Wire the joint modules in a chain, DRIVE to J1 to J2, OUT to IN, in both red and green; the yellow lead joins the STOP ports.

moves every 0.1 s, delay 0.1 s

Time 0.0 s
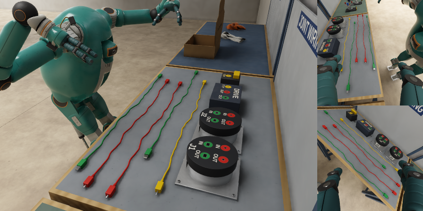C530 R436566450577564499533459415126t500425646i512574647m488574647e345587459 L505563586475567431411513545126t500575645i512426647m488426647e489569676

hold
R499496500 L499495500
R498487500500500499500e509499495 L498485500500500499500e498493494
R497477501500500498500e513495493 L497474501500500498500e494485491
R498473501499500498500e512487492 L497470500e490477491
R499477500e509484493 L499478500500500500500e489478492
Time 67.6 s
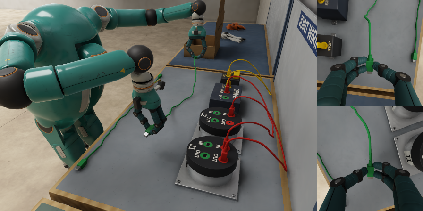C530 R491605409515597518578499437010t500487643i512515645m488514645e411558375 L541600556496594467403504524010t500513642i512485645m488486645e483563614

R499485500512514488500 L489498467478486503500
R499485500511514488500 L490498469480484502500
R499485499511514487500 L490498471481483500500
R499486498510514486500 L490498471481483499500
R502489496509514486500 L490498471481483498500
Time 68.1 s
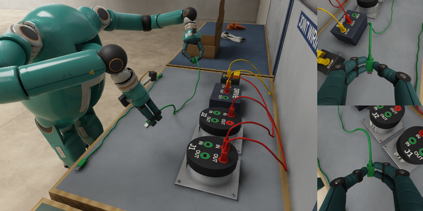C530 R491595409547583529555498417010t500487643i512515645m488514645e394556370 L535598536512574433401507489010t500513642i512485645m488486645e474572621

R507492494509514485500 L490499471482482497500
R511496493508514485500 L490499471483482496500m500528485e481514512
R513499494506515484500 L489499470483482494500
R514501495505514484500 L489499470483483493500
R514502495505513484500 L488500469483484493500e487546488
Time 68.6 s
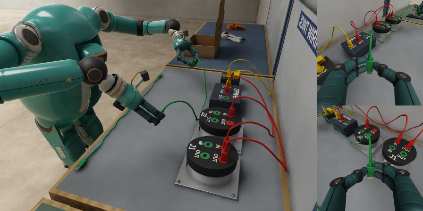C530 R497593405573565524533497406010t500487643i512515645m488514645e383556369 L530597521540551423409508458010t500513642i512485645m488486645e465581626

R514502496504513484500 L489501468485483493500e485569470
R514502497503513484500t500531480i500472485m500471484 L492501468487481493500e482577454
R515501496502514484500 L497499467489479492500
R516503495501515484500 L501502463491478492500
R517503495500517484500 L508503461492477493500
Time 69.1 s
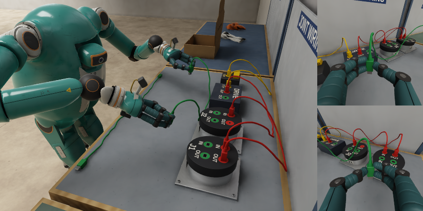C530 R505594403591540506508497400010t500487643i512515645m488514645e382575372 L528596503571525434431506428010t500513642i512485645m488486645e456618598

R519502494499518485500 L516503460494476494500
R521503493498519487500 L526506462497475496500e486521409
R525503493498520488500e529555537 L536507462498475498500e495505413
R531504491497520491500 L543509462499478499500e505491423
R537505489497518496500 L547509464500483500500e515481437
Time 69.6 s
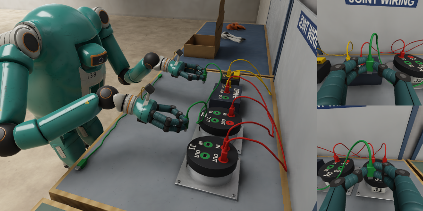C530 R518596398594519473473496404010t500487643i512515645m488514645e395606389 L545598484594516469469503405010t500513642i512485645m488486645e451627552

R534504491498513499500 L542508472501489500500
R526503493499507499500 L531507481501495500500
R516502496499503500500 L520504489501498500500
R509501498 L512502493
R504501498 L506501497500500500500
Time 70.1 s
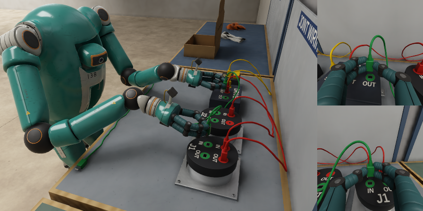C530 R530598395590518460460494408010t500487643i512515645m488514645e409609398 L560601474597516480479504402010t500513642i512485645m488486645e458619538

hold
hold
hold
R499508501500500499500 L499508501500501500500
R498515502 L498515501499502500500
R499516502 L500515501
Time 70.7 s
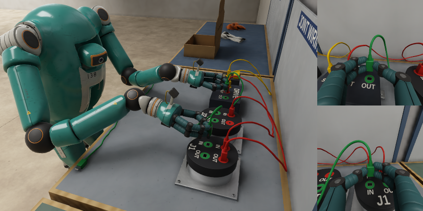C530 R530600395590517460461495408010t500487643i512515645m488514645e408611399 L560603474596516479478503402010t500513642i512485645m488486645e457620539

R502509500 L502508500t500469481i500528485m500529484
R503507499 L503507500
R502507499e500500500 L503507499
R501507500501500500500e499499499 L501507500500500501500
R500507500501500501500e499500500 L499507500
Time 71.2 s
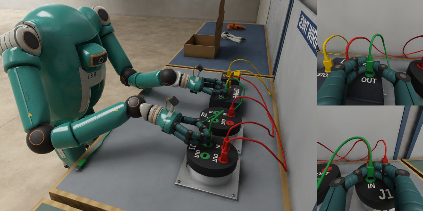C530 R531605395590517460460495408010t500487643i512515645m488514645e407612400 L561608474596516478477503403010t500513643i512485645m488486645e457621539

R500507500
hold
hold
hold
R501507500501500502500t500531481 L501509500501500503500e503500503
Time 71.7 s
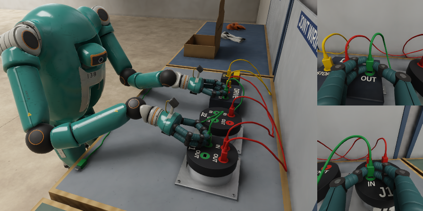C530 R531606395590518460461495408010t500487643i512515645m488514645e407612400 L561608474596515478477503403010t500513643i512486645m488486645e457621539

R501511499 L502513500
R502515499502500503500 L503514500501500504500
R502517499502500505500 L502517500501500505500
R502518499502500505500 L503518500501499505500
R502516499t500532479i500472486m500472486 L503519500501499505500t500468479i500527486m500528485
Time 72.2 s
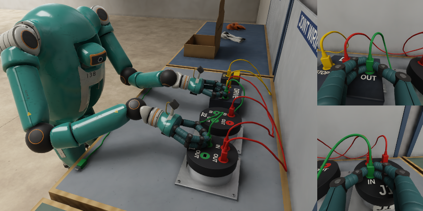C530 R531608395590520461461495408010t500487643i512515645m488514645e408612400 L561611474596519478477503403010t500513643i512486645m488486645e458620540

hold
R502515499 L502515500501500503500
R501510500501501501500 L502510501500500501500
R500505500500501499500 L501504501500499499500
R500501500499500498500 L501501501500499498500
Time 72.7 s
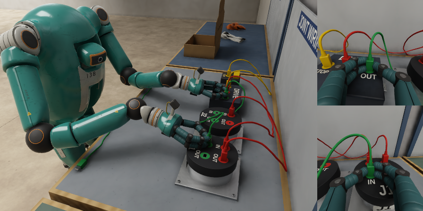C530 R531608395590519460461495408010t500488643i512515645m488514645e407613401 L561611474596518477477503403010t500513642i512486645m488486645e457621540

R500499500 L501499501
R500501500 L501500501
R500503500 L501502501
L501503501499500501500
hold
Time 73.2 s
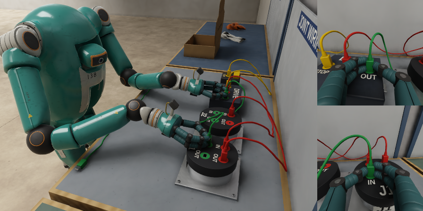C530 R531608395590517460461495408010t500488643i512515645m488514645e407614402 L561611474596516478477503403010t500513642i512486645m488486645e457621540

hold
Rt500525485i500478490m500478490 Lt500475485i500521490m500521490
R500504500t500509496i500492497m500492497 Lt500491496i500508497m500508497
Rt500499500i500501500m500501500 Lt500501500i500499500m500499500
R501504500501500501500t500498500i500502500m500502500 Lt500502500i500498500m500498500
Rt500497500i500503500m500503500 Lt500502500i500497500m500497500
L501503500
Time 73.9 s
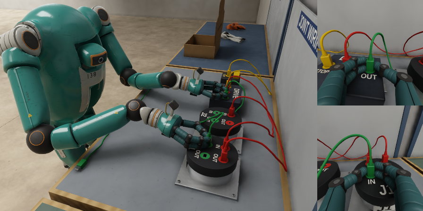C530 R531608395590518461461495408016t500485643i512518646m488517645e407613402 L561611474596517478477503403015t500516643i512483645m488484645e457621540

Rm500502500 Lt500501500
Lm500497501
hold
Rm500502500 Lm500496501
R500501499
Lm500496501
Rm500502501 Lm500496501
R500502500 Lt500499500
Re500498498 Lm500495501
Rm500502501
hold
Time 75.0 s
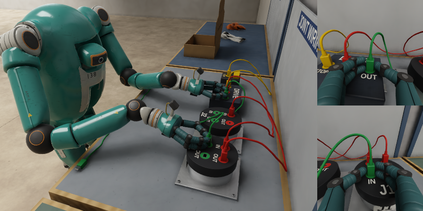C530 R531608395590518461461495408019t500483643i512519646m488519645e407613401 L561611474596517478477503403018t500517643i512482645m488482645e457621540

R499501500 L498502501
R490499504 L488499503501500500500
R478496509499500502500 L475496506501500501500e486511508
R463490516496500507500 L458490510503500503500m500499500e478515510
R454486521495500513500t500499500 L446485514506501505500t500501500i500499500e474515511
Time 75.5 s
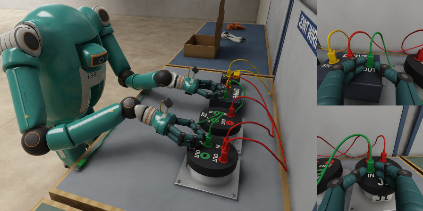C530 R522606399589521460461491408019t500483643i512519646m488520646e401613399 L551609477596519478477505403019t500517643i512482645m488479646e451625543

R455487520496498518500t500496501i500502500m500501500 L444484519508506509500t500503501i500498501e479512515
R461491516496495523500t500495502i500502501 L448487523511512513500t500505501i500497501e490509520
R467493511497492525500t500495502i500502501m500502500 L459491526512516514500t500505502i500497501m500499501e503504524
R471494507497490525500i500502501 L470494528512519514500
R473495504497488523500t500498501 L479496529512521513500i500498501
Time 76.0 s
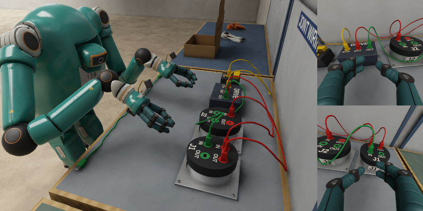C530 R501601406579551466478472407026t500478645i512521646m488521646e398601387 L525603489582544464454515412026t500522645i512479646m488478646e447629554

R473497502497487522500 L483497529513521512500t500501501
R474498500497486521500e495468480 L487498531514521511500
R475499499496484521500 L490499532514521511500
R475500497496484521500 L492500532514521510500
R475501495496484520500 L492499532514521509500e529480532
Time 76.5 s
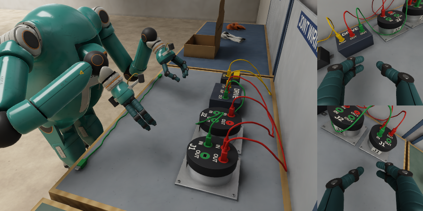C530 R486601407561577481517463409028t500477645i512522647m488522646e395585377 L517603505554569452421521442028t500523646i512478647m488478647e460624567

R475502494496484519500 L491499532514521508500e531474542
R475502494495484520500 L491499532515521508500e529469546
R475502494494485520500 L491500531515521507500e525466546
R476502493494485519500 L491500531516521506500e520463545
R476504494494484519500e498475494 L490502532517520506500e517461542
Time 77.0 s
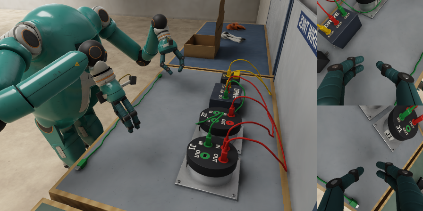C530 R472602403535593486555467423028t500477645i512522647m488522646e393574373 L512604523525588459404520483028t500523646i512478647m488478647e474607591

R476502494494483518500e498471494 L489500533518519505500e514457540
R475504493494482518500e495470495 L488501537520516505500e512452539
R474503493495481517500e493474496 L487502541522513504500e508447538
R472504493495481516500 L485504547524508505500e501441540
R468508492496481515500e485481498 L482507552524503505500e494438540
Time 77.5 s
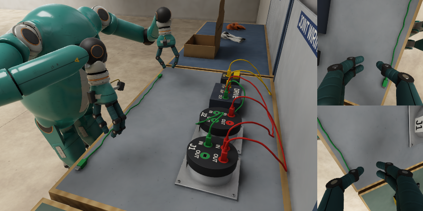C530 R458604400510598483585482451028t500477645i512522647m488522646e390560370 L504605545509599492402510515028t500523646i512478647m488478647e478580613

R462517490499482514500e474475498 L482515555520500504500e483441540
R459525490502485513500e469478499 L483525552515499504500e476449536
R466525493502492509500 L487525541509499502500e476466526
R478522495501498505500 L492521528505500501500e481483517
R488516496 L496515516e488493510
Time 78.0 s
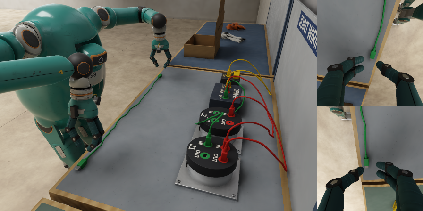C530 R440615395496598483595499470028t500477645i512522647m488522646e377551370 L496616569503599517401501516028t500523646i512478647m488478647e468558629

R494509498 L498509509
hold
R499500500
hold
hold
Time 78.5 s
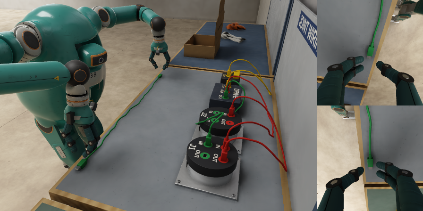C530 R438618395495598483595500470028t500477645i512522647m488522646e375550370 L495618572503598517401500516028t500523646i512478647m488478647e466557631

R501506500 L500504498500503500500
R500512499500501500500 L499507495500506500500
R500516499 L498512492500510500500
R500518499500502500500 L498515492500512500500
R500517500 L498519494500509500500
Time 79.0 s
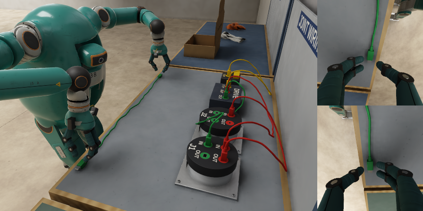C530 R438624394495598484595500468028t500477645i512522647m488522646e376554370 L494623569505598517404500529028t500523646i512478647m488478647e467561629

R500513500500501500500 L499521497500505500500
R500508500 L499517499
R500505500 L500510500
R500503499
L499504501
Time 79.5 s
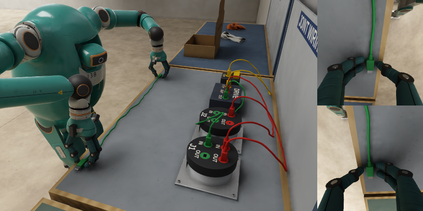C530 R438628394495599484594499467028t500477645i512521646m488522646e376557370 L494629568506599516406500534027t500523646i512479646m488478647e467565629

hold
Ri500502501 Lt500501500i500498501
hold
R499501499
R499500499i500503502 Lt500501500
Li500497502
hold
R500501499
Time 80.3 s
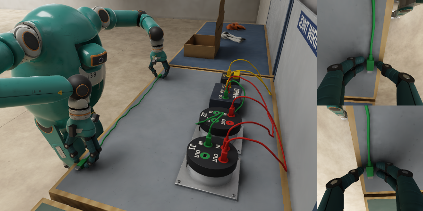C530 R438628394495599484595499467028t500477645i512521647m488522646e376556370 L494629568506599516406501534028t500523645i512479646m488478647e467565629

Ri500503501 Lt500501500
Rt500504500i500497501m500497501 Lt500497500i500501501m500505500
R500501499t500511500i500490500m500489500 L499502500t500489500i500509501m500511500
Rt500510497i500492498m500493498 L499501500t500485495i500510497m500512496
Rt500524489i500480492m500482493 L499501500t500471485i500524491m500523490
Rt500534478i500471485m500473486 L498501500t500464475i500532484m500531483
Rt500536476i500469484m500470485 L499500500t500468479i500528486m500528485
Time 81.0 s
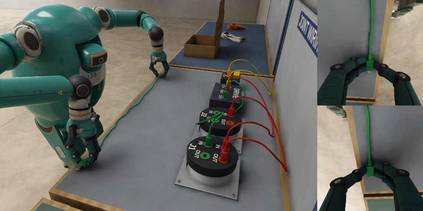C530 R438628394495599484594500467012t500486644i512515645m488515645e376556370 L494629568506599516406500534011t500513643i512485645m488486645e467565629

Rt500530481i500473487m500474487 Lt500474485i500523490m500524489
Rt500525486i500477490m500479490 Lt500477488i500520491m500521490
Rt500524487i500478491m500479491
hold
hold
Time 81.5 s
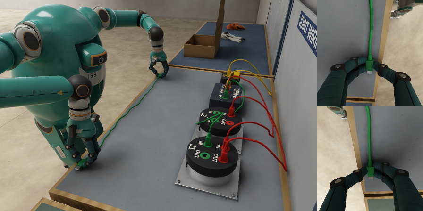C530 R438628394495598484594500467011t500487643i512515646m488515645e376556370 L494629568506599516406500534011t500513643i512485645m488486645e467565629

R501489501 L500488498
R502477503500502500500 L500473495500499500500
R505464504500508499500 L500457491500497500500
R507457504500515499500 L500448485500494500500e517481487
R509462503499519499500 L503451473500491500500t500475486i500522490m500523489e528486475
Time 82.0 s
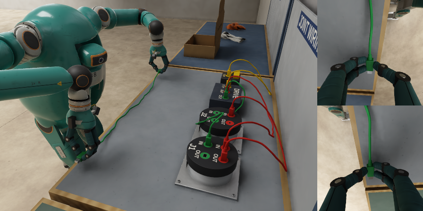C530 R440616395494599484592499460011t500487644i512515646m488515645e378551370 L494615565506599516405500531011t500513643i512485645m488486645e472559626

R511473502499521499500t500525486i500477489m500478490 L504461461500489501500t500470482i500526488m500527487e537495463
R514480501501522498500t500527485i500475488m500476489 L506473450500485501500t500469481i500527487m500528486e542494451
R515482500502523496500t500524487i500477489m500479490 L508483441500480501500t500474485i500523489m500524488e542484444
R516485499502524494500 L509489438498477500500t500476487i500521491m500522490e535481444
R517488499503524493500 L509492439496476499500t500472484i500524489m500525488e526490448
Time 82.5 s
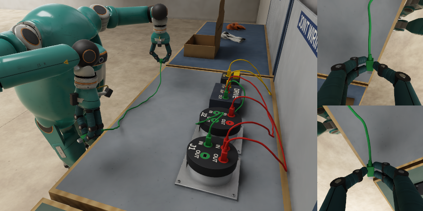C530 R446602396493599489568496426011t500487644i512515646m488515645e384552369 L498599540500598518400500502010t500513643i512485645m488486645e492552600

R518489499504522491500 L508493445491477498500t500469480i500527486m500528485
R519491499504521489500 L507494452486479497500t500467479i500529485m500530484
R518494499504521487500 L506495460482482495500m500529484
R518495499504520486500 L505495465480485493500t500471482i500526487m500527486
R517496499503519485500 L503496469479487491500t500474485i500523489m500524488
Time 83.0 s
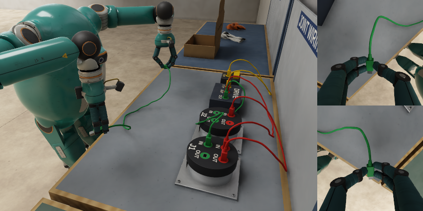C530 R457597396509600497531494405011t500487644i512515646m488515645e382550369 L502596513504600496407502464010t500513643i512485645m488486645e497554588

R517497499502519484500 L503498471479487490500t500476487i500522490m500522489
R517497499500518483500 L504498472479487489500t500477488i500521491m500521490
R517498500500518483500 L503498472480488488500
R518497500499518482500 L502498472481488487500
R519498499497517482500 L502498471482487486500
